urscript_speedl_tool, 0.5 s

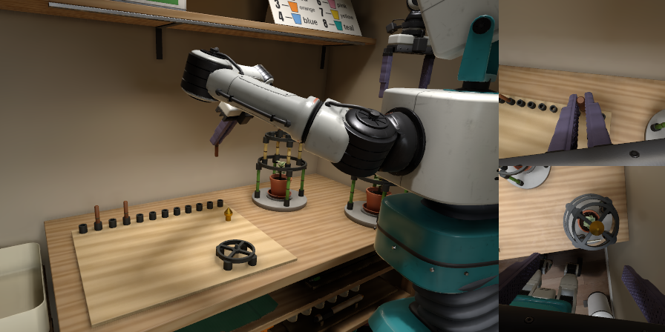R 466 52 1022, 0 100 0, 96 0 28, 128. L -95 223 1049, -48 77 42, 66 0 76, 11. Base. Camera 483, 1 28 96, 100 -5 0

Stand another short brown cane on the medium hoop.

speedl(in_tool([0.000, 0.000, 0.000, 0.00, 0.00, 0.00]), a=5) # right
rq_move(0) # right
speedl(in_tool([-0.014, 0.169, -0.167, -0.12, 0.01, 0.15]), a=5) # left
rq_move(255) # left
set_base([0.000, 0.000, 0.000])
